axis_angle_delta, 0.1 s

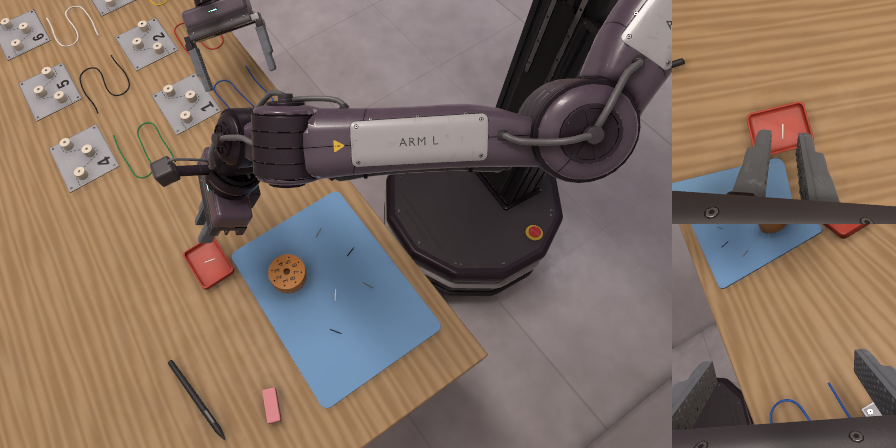R 521 -172 107, 11 75 -66, 93 -31 -19, 110. L 683 88 122, 51 -11 -85, -21 -98 0, 20. Camera 623 468 764, -15 -41 -90, -88 47 -6

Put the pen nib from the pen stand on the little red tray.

right position: 0.0 0.0 0.0; rotation: -0.78 -0.61 -0.12 0.1
left position: -0.7 0.2 1.1; rotation: -0.04 1.00 -0.03 0.2
